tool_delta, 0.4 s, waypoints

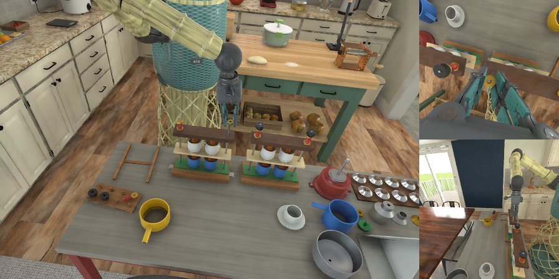R 113 529 723, 15 99 -2, -97 16 16, 21. Camera 1674, 5 66 75, 100 -7 0

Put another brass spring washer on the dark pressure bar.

R499505518499500500495
